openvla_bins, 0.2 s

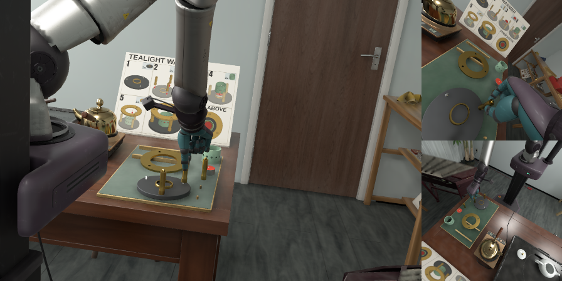R -61 59 1232, -11 94 34, 19 -31 93, 2, tips 16 35 124, 16 60 125, 7 45 63, -10 43 56, -22 42 51. Camera 1271, 11 -95 -28

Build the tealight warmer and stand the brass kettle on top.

127 128 129 128 128 128 0 128 124 129 127 132 129 128 128 128 128 128 128 128 128 128
